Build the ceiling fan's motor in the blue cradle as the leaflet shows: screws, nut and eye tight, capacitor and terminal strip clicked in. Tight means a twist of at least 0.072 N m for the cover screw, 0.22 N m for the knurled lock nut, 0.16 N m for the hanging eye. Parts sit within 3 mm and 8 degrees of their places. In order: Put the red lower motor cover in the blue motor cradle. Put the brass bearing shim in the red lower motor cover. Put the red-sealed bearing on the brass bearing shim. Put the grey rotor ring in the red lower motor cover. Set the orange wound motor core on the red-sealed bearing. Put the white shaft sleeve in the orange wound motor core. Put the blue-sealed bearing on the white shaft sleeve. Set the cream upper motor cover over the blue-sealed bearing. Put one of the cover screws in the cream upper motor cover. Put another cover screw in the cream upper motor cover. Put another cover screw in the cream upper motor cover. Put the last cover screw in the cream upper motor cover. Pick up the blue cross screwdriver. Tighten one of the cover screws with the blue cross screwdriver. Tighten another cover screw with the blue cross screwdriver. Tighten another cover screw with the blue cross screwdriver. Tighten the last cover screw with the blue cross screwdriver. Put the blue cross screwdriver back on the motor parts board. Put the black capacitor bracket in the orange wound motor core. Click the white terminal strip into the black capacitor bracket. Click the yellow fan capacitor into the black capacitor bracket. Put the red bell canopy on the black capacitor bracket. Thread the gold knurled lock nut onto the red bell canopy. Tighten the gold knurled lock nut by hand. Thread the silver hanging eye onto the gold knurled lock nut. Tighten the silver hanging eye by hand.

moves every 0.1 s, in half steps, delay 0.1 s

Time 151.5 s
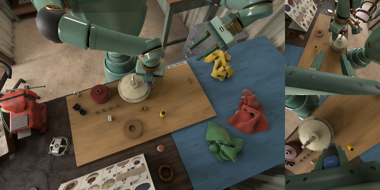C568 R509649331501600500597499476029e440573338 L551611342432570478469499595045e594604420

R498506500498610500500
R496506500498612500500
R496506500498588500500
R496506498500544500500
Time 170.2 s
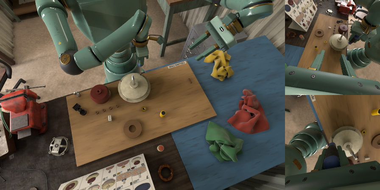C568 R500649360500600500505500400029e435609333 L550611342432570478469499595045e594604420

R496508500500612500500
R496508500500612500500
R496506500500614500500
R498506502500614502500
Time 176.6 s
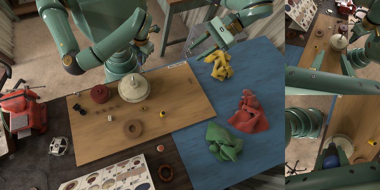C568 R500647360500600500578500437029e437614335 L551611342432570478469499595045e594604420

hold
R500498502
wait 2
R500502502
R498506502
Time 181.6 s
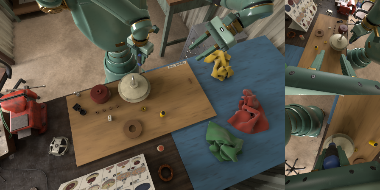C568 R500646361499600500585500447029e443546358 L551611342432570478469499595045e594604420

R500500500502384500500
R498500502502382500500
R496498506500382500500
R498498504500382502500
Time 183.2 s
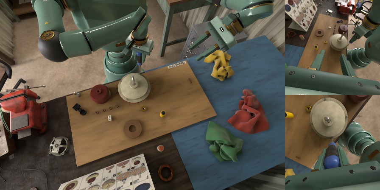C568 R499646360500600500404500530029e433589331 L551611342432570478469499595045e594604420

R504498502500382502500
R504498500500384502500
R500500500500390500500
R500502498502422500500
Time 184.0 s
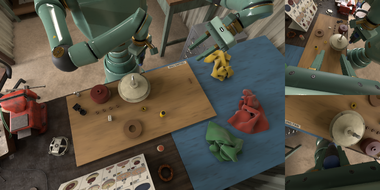C568 R499647360500600500441500419029e434603332 L551611342432570478469499595045e594604420

hold
R500502500
R500506498
R500510498
R500512500
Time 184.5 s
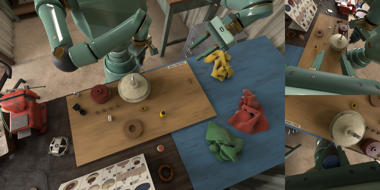C568 R499648359500600500441500419029e434604332 L551611342432570478469499595045e594604420

R498514500500524500500
R496512502498566500500
R494512502498596500500
R496512500500608502500
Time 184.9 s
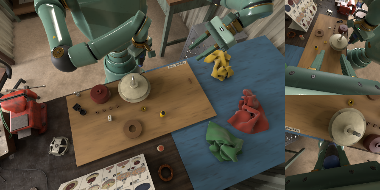C568 R499649360501600500419501441029e433599331 L550611343432570478469499595045e594604420

R496510498502610502500
R496508502500610502500
R496508502500610502500
R496508502500612502500
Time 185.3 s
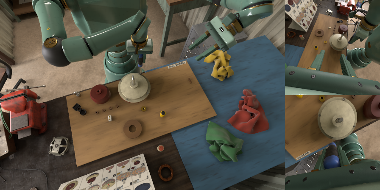C568 R499649359501600500400501505029e433592331 L551611342432570478469499595045e594604420

R496508502500612502500
R496508502500610502500
R498508504500610502500
R498508502500612502500
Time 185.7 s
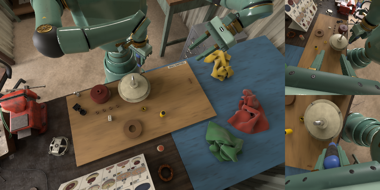C568 R499649360501600500434501575029e433581332 L551611342432570478469499595045e594604420

R498506502500612502500
R498508502500610502500
R498508502500610502500
R498508504498610502500
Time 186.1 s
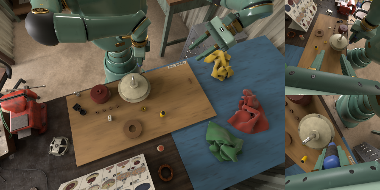C568 R499648360501600500508500600029e434571336 L551611342432570478469499595045e594604420

R498506502498610502500
R498506500500610502500
R498508498500610502500
R498506500498610502500
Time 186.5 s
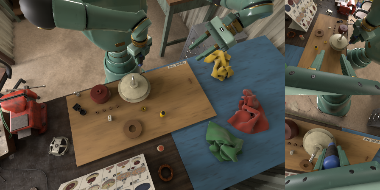C568 R500648360501600500577499564029e437562341 L551611342432570478469499595045e594604420

R498506498498610502500
R498506498498610502500
R496508498498610502500
R496506500496610502500
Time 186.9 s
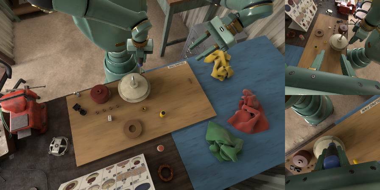C568 R500648360501600501600499490029e440553349 L551611342432570478469499595045e594604420

R498506498496588504500
R498506496498546504500
hold
R494506498
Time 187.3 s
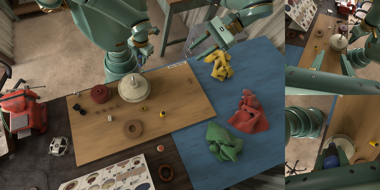C568 R500648360501600501578500437029e443548356 L551611343432570478469499595045e594604420

hold
R500496498500500502500
R496488500498500502500e496498498
R494486502496474502500e487510480
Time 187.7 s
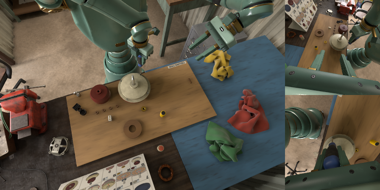C568 R500648360501600501577500436029e443548355 L551611342432570478469499595045e594604420

R498490504498428502500e481528461
R500498502502396502500e480542451
R500500502502386502500
R498498502502384500500
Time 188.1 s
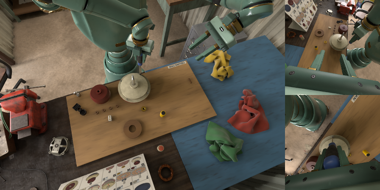C568 R500646360500600500597500476029e440552349 L551611342432570478469499595045e594604420

R498498502502384500500
R496500500502382500500
R496500502500382500500
R496498502500382500500
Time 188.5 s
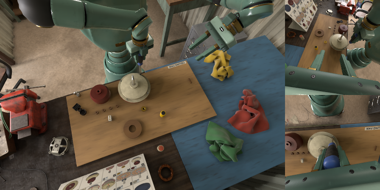C568 R499646360500600500582500557029e436563340 L551611342432570478469499595045e594604420

R500498504500384502500
R500500502500384502500
R500500500500382502500
R496500498502382500500
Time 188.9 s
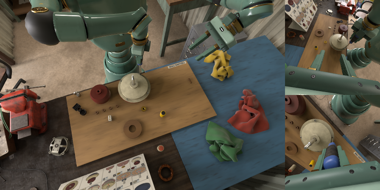C568 R499646360500600500511500599029e434573335 L551611342432570478469499595045e594603420

R498498498502384500500
R498498500500384500500
R500498498500382500500
R500500500500382500500
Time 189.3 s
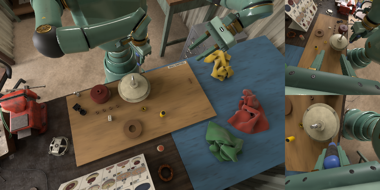C568 R498646360500600500424500565029e433586331 L551611342432570478469499595045e594603420

R500500498500384500500
R502498500500384500500
R502498500500382500500
R502500500500382500500
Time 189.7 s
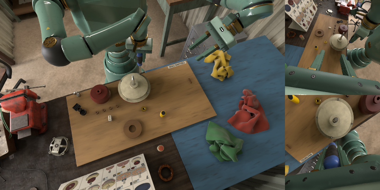C568 R499646359500600500400500496029e433594331 L551611342432570478469499595045e594604420

R502500500500384500500
R502500500500404500500
R500502504498444500500
R500504504498476500500
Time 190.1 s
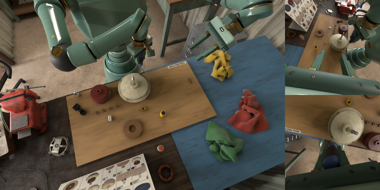C568 R499646359500600500433500425029e434602331 L551611342432570478469499595045e594604420

R500500500500492500500
hold
hold
hold
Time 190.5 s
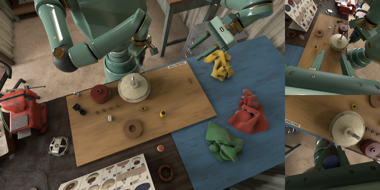C568 R499647359500600500442500418029e434604332 L551611342432570478469499595045e594604420

R500502502
R500508502
R500512502
R498512502
R496512500500524500500
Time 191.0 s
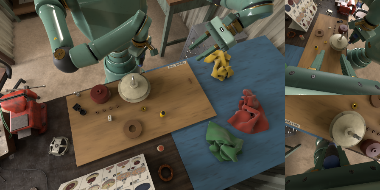C568 R499649359500600500442500418029e434605332 L551611342432570478469499595045e594604420

R498512500500566502500
R496512500500598502500
R496510500500608502500
R496508502500608502500
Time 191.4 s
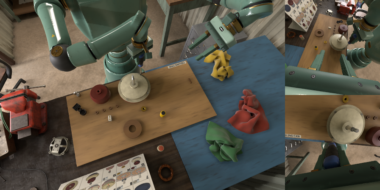C568 R499649359501600500415501448029e433600331 L550611342432570478469499595045e594603420

R496508502500610502500
R496508502500610502500
R496508504500612502500
R496508504500610502500
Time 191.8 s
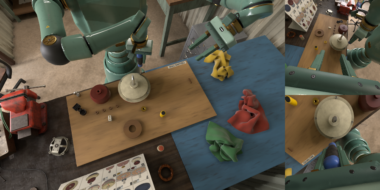C568 R499649360501600500403501524029e433590331 L551611342432570478469499595045e594604420

R496508504500610502500
R498508504500612502500
R498508502502612502500
R498508500502610502500
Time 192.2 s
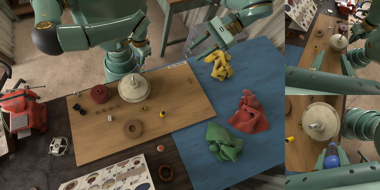C568 R499649360501600499449501586029e434579333 L551611342432570478469499595045e594604420

R498508504500610502500
R498508502500610502500
R498508502500610502500
R500508500500610502500
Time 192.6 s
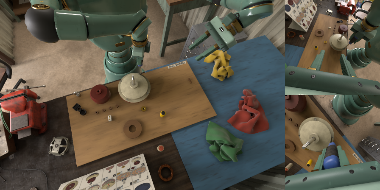C568 R499649360501600499525500597029e435569337 L551611342432570478469499595045e594604420

R500506502498610502500
R496506502498612500500
R496506500498610500500
R498506498500610502500
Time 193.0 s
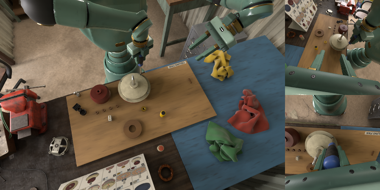C568 R500649361501600500587500550029e438560343 L551611342432570478469499595045e594604420

R498506498500610502500
R496506498498612502500
R496506498498610502500
R496506498498586502500
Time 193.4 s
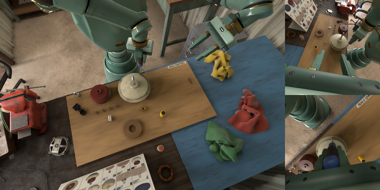C568 R500648360501600501596499473029e441551350 L551611342432570478469499595045e594604420

R498506498498544504500
R496506498498514504500
R496506498
hold
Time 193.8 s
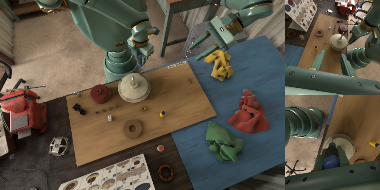C568 R500648360501600501579500438029e443548355 L551611342432570478469499595045e594604420

R496496498500500500500
R496488500498500502500
R496486500498474504500
R498492504498428502500
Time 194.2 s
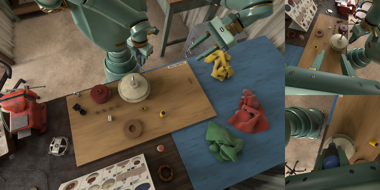C568 R500648360501600501578500438029e442547355 L551611342432570478469499595045e594604420

R500496504500396502500
R500498502502384502500
R496500502502382500500
R498500502502382500500
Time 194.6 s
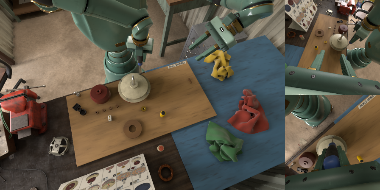C568 R500646360499600500600501498029e439554348 L551611342432570478469499595045e594604420

R496498502500384500500
R500498502500384502500
R498500502500382502500e491544474
R500500500502382502500
